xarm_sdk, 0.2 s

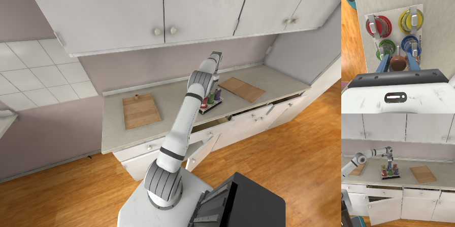R 171 -712 153, -1 0 -100, 93 -37 -1, 48. Base. Head -55 46. Camera -30 84 655, 40 -57 -72, -82 -57 0
arm.set_servo_cartesian([171.2, -711.8, 153.2, -179.5, -0.1, 68.2])
arm.set_gripper_position(368)
base.move(0.0, 0.0, 0.0)
head.move(-55.0, 46.0)

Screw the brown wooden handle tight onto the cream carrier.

arm.set_servo_cartesian([171.1, -711.9, 153.0, -179.9, -0.5, 83.2])
